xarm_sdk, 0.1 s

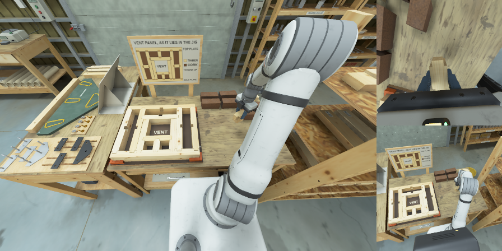R 505 -184 161, 0 0 -100, -90 -43 0, 37. Base. Head -2 52. Camera -1 147 718, 62 -2 -79, -4 -100 0
arm.set_servo_cartesian([504.6, -183.8, 160.9, 179.9, -0.2, -64.7])
arm.set_gripper_position(283)
base.move(0.0, 0.0, 0.0)
head.move(-2.1, 52.0)

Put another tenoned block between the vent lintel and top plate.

arm.set_servo_cartesian([518.8, -127.0, 160.5, 180.2, 0.2, -57.1])
arm.set_gripper_position(198)
base.move(-0.1, 0.0, 0.0)
head.move(-2.1, 51.8)
